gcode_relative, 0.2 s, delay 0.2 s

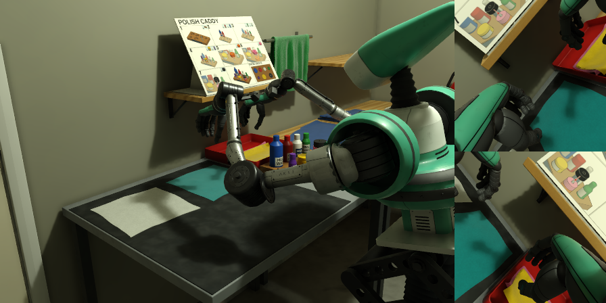R 677 -92 990, 21 0 -98, 92 35 20, 34, tips 15 22 124, 21 71 125, 4 71 125, -13 72 122, -28 73 110. L 676 101 990, 21 0 -98, -92 35 -20, 34, tips 15 -23 124, 21 -72 125, 4 -71 125, -13 -72 121, -28 -73 109. Base. Camera -300 1049 1365, 66 -69 -30, -73 -69 -3

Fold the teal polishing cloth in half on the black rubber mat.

T1 G91 G1 X0.0 Y0.0 Z0.0 A0.0 B0.0 C0.0 S34.2
M100 (base) 0.5 25.1 0.0
